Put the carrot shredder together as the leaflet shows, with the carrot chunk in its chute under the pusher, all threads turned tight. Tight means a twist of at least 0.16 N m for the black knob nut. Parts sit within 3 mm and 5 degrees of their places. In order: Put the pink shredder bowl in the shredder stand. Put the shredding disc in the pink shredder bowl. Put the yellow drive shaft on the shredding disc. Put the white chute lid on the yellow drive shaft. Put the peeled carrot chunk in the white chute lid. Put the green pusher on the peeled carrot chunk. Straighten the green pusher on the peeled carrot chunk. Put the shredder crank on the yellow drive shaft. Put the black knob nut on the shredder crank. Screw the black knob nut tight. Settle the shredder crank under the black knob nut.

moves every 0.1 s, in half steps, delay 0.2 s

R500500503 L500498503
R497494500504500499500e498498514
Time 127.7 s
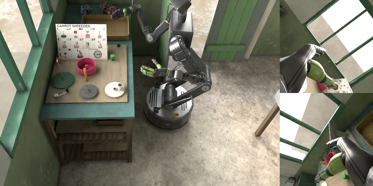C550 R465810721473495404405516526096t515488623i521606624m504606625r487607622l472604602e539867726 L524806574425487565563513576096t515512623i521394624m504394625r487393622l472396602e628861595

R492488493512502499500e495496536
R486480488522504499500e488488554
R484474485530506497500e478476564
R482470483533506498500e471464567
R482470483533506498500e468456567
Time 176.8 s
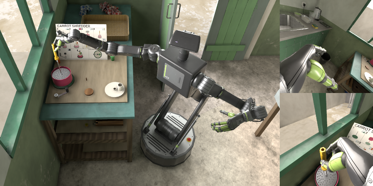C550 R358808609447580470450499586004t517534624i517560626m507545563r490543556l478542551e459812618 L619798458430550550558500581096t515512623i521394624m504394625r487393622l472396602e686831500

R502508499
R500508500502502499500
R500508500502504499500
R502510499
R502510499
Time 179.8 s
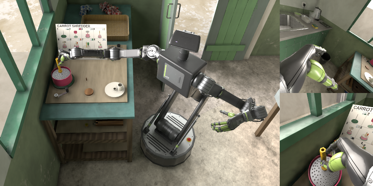C550 R358841609445581479460497592004t516534624i517560626m507545563r490543556l478542551e463827622 L619798458430550550558500582096t515512623i521394624m504394625r487393622l472396602e686831500

R500506500
R500508500
R500510500
R500508500
R500508500
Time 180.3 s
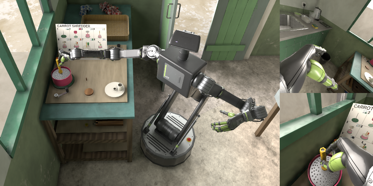C550 R358844609445581479460497592004t516534624i517560626m507545563r490543556l478542551e464829622 L619798458430550550558500582096t515512623i521394624m504394625r487393622l472396602e686831500

R500508500
R500508500
R502506499
R502508499
R500512500
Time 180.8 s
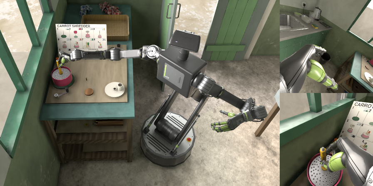C550 R358847609445581479460497592004t517534624i517560626m507545563r490543556l478542551e464830623 L619798458430550550558500582096t515512623i521394624m504394625r487393622l472396602e686831500

R500498500
hold
hold
hold
hold
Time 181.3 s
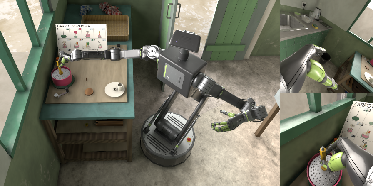C550 R358847609445581479460497592004t517534624i517560625m507545563r490543556l478542551e464830623 L619798458430550550558500582096t515512623i521394624m504394625r487393622l472396602e686831500

hold
R500498500
R500498500500498500500
R498498501500492500500
R498500501500486500500
R498500501500484500500
R500500500500486500500
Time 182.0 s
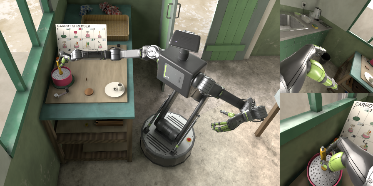C550 R358846609446581477456497590004t517534624i517560625m507545563r490543556l478542551e465830625 L619798458430550550558500582096t515512623i521394624m504394625r487393622l472396602e686831500

R500500500500498500500
R502500499500510500500
R500500497500516500500
R500500497500516500500
R500500497500516500500
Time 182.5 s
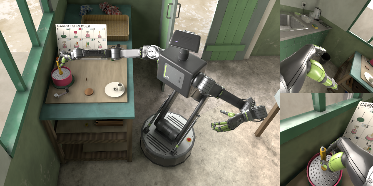C550 R358847609446581475454497589004t517534624i517560625m507545563r490543556l478542551e465830624 L619798458430550550558500582096t515512623i521394624m504394625r487393622l472396602e686831500

R502500499500516500500
R500502500500516500500
R499502498500514500500
R500502500502504499500
R498502501502492499500
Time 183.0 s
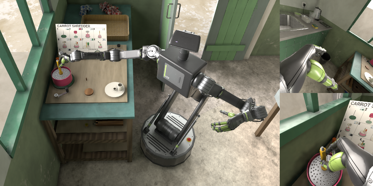C550 R358847609443580483468497595004t517534624i517560625m507545563r490543556l478542551e463829618 L619798458430550550558500582096t515512623i521394624m504394625r487393622l472396602e686831500

R500502503500484500500
R500502503500484500500
R498504501500490500500
R500506500
R500508500
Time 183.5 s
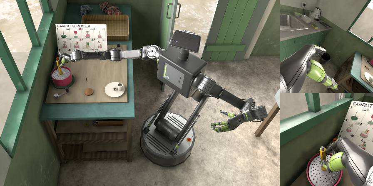C550 R358847609445581479460496592004t517533624i517560625m507545563r490543556l478542551e464830622 L619798458430550550558500582096t515512623i521394624m504394625r487393622l472396602e686831500

R499510498
R499510498
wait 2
R497506500
R497504500500502497500
R499506498500510497500
